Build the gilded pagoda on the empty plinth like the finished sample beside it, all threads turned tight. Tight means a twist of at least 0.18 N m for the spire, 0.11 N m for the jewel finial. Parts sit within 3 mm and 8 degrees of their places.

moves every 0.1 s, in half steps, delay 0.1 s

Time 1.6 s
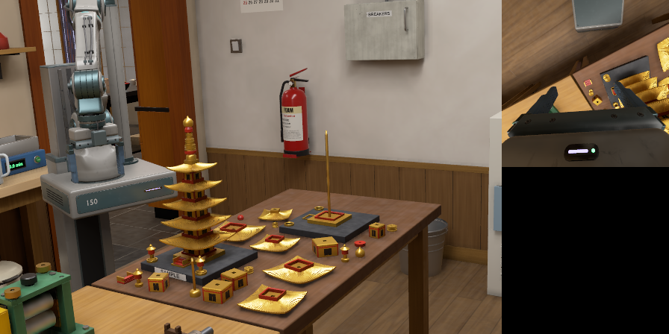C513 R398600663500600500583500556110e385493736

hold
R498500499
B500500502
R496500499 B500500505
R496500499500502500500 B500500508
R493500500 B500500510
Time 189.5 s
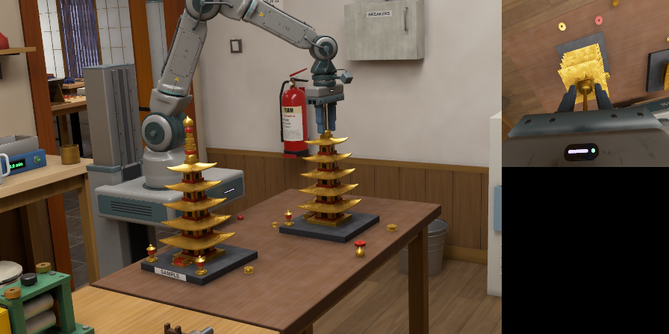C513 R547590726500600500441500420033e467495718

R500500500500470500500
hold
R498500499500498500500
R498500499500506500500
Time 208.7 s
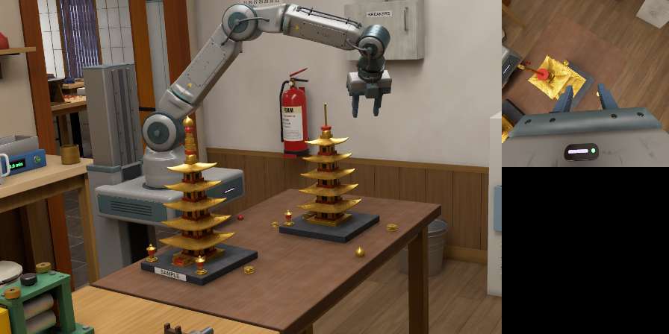C513 R575586717497586550600500506047e495513714

R530638488500512500500
R530638488500512500500
R531638486498510499500
R530636488498510499500
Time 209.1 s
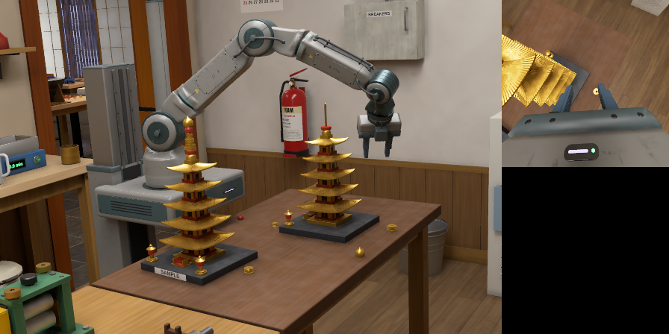C513 R581614714501587550600500498047e506525710

R530634488498510499500
R528632486500510500500
R527624488500510500500
R522598491498508499500
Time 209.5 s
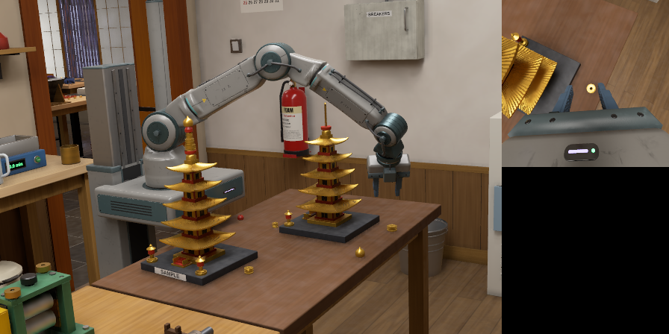C513 R587641712504587550600501491047e515542706

R514566495500506497500
R507530498
hold
hold
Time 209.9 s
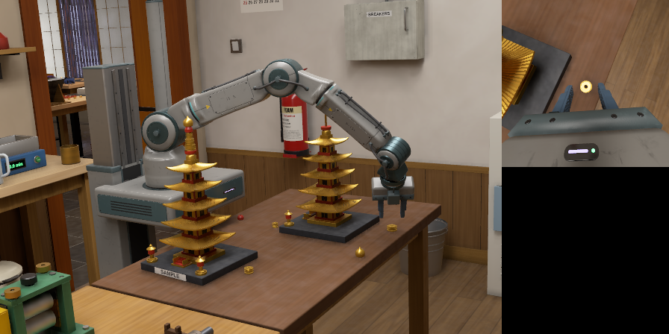C513 R589650711506586550599500489047e518548705

hold
R501510506
R501522511
R503534515
R502538514
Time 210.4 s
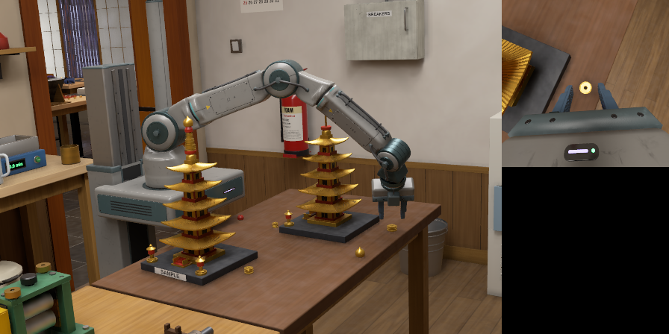C513 R590653713506587550599500488047e519551706

R501536508
R500528503
R500514500
hold
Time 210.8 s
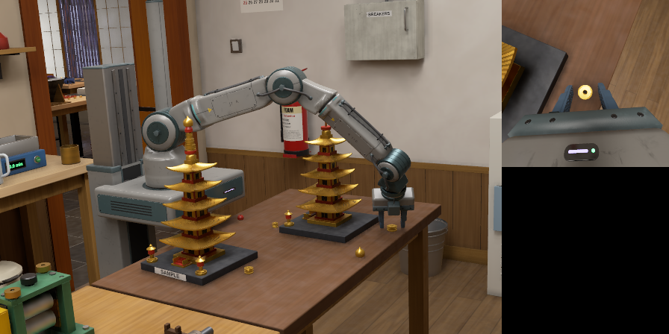C513 R590660714506587550599500489047e520555706

hold
R500500500500500500488
hold
hold
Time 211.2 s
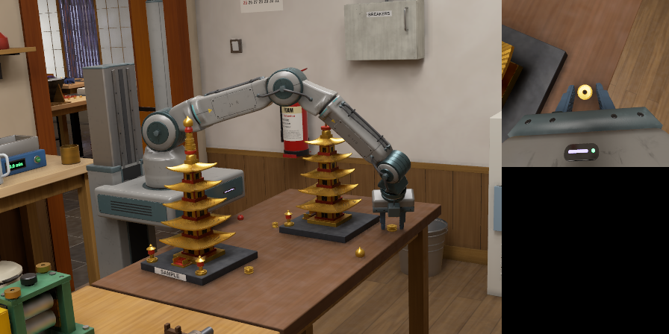C513 R590660714506587550599500488035e520555706

hold
R498500499500500500465
hold
hold
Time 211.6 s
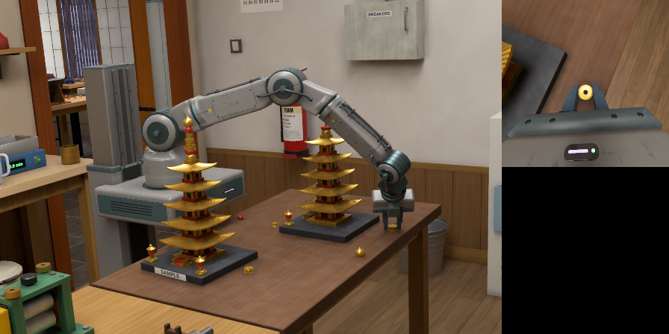C513 R590660714506587550599500488025e520555705

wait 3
R500480500
R499456502
R490422503
R480396503
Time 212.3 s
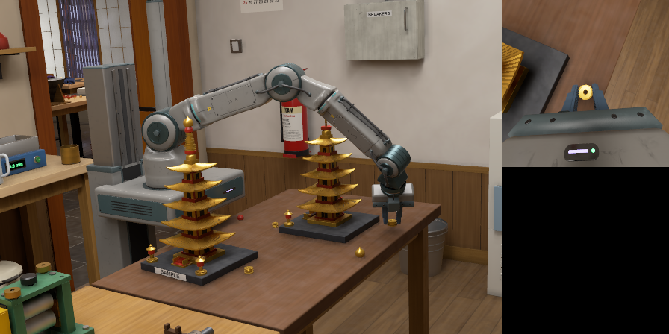C513 R589652714506587550599500488025e518548706

R472376504e459404521
R466368504
R464364508
R464364508
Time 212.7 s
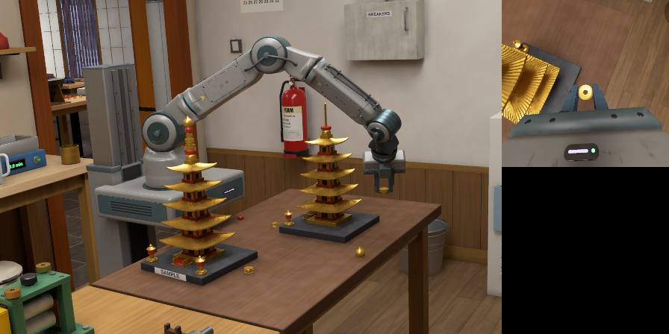C513 R583625715506587549599499488025e508528710

R465364506
R465366506
R462366506
R458368508
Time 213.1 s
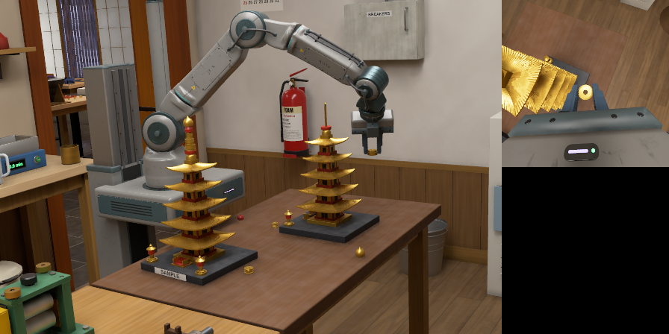C513 R575598716506587549599499488025e495512714

R447372510
R433382512
R416396514
R409410516
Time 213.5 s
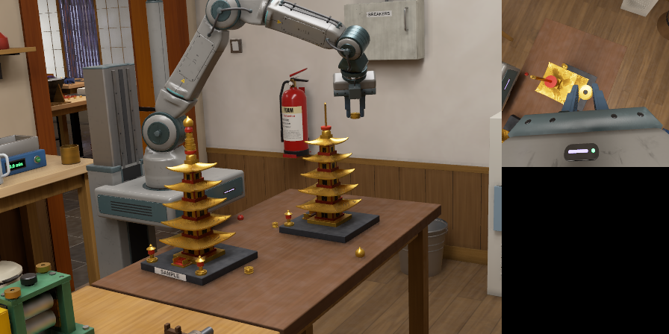C513 R562573719506587549599499489025e478499718

R423436514
R445462509
R474486505
R492496501
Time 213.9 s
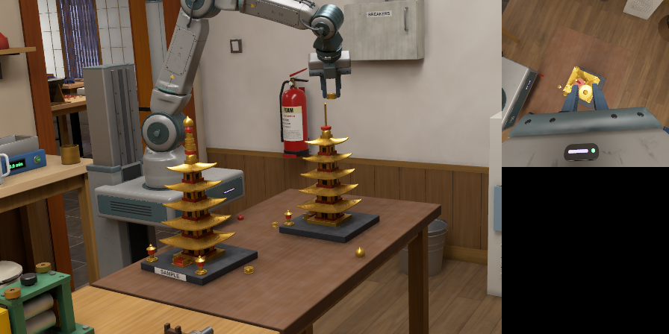C513 R550564721506587549599500489025e465493721

hold
hold
hold
R495500514
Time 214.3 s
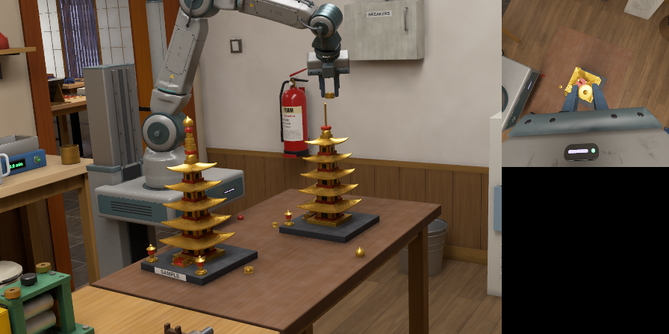C513 R550564721506587549599500489025e465493721

R489504527
R485508536
R487510533
R493512522
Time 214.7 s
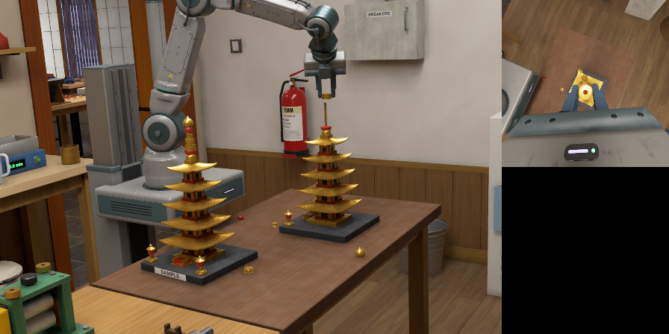C513 R547565727506587549599500489025e462492723

R497514510
R500528500
R500546497
R498568499
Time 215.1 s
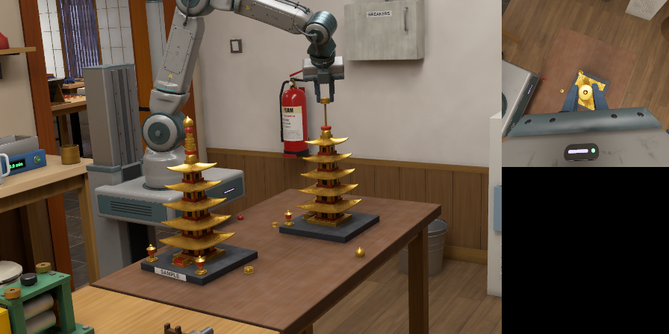C513 R547571728506587550599500489025e463493723

R500578500
R500564500
R498540499
R498516499
